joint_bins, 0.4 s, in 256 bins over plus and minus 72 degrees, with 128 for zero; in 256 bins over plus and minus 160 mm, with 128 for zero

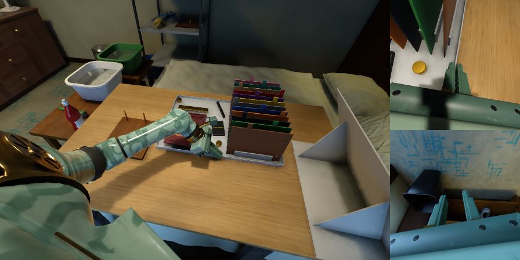R joints -21 19 -15 46 128 28 -71, 23 -442 456, 10 -41 -91, 79 59 -18, 30. L joints 22 39 -21 90 96 -73 146, 509 238 805, 33 -62 -71, -88 -47 -1, 3. Torso joints 324. Base. Head 39 46. Camera 134 51 1361, 54 44 -72, 63 -78 0

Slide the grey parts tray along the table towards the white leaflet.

128 128 128 129 129 128 127 69 115 130 130 147 118 133 139 1 127 128 128 128 128 128
